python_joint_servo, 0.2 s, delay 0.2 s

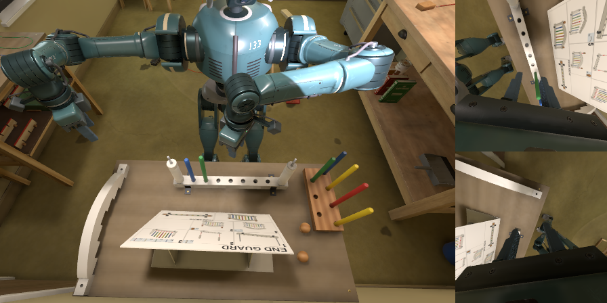R joints 111 76 -85 101 -79 114 -92, 387 -413 330, -1 0 -100, -87 -50 1, 48. L joints 115 16 -96 92 -66 90 -45, 425 7 307, 1 0 -100, 87 -50 1, 35. Torso joints 424. Base. Camera 726 -16 807, -50 0 -87, -2 100 1
right.servo_j([1.940, 1.323, -1.488, 1.769, -1.377, 1.989, -1.603])
right.gripper.move(0.048)
left.servo_j([2.005, 0.271, -1.677, 1.598, -1.159, 1.569, -0.790])
left.gripper.move(0.035)
torso.move(0.424)
base.move(0.000, 0.000, 0.000)

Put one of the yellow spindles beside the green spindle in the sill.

right.servo_j([1.940, 1.323, -1.488, 1.769, -1.377, 1.990, -1.603])
left.servo_j([2.038, 0.548, -1.674, 1.726, -1.160, 1.650, -0.921])
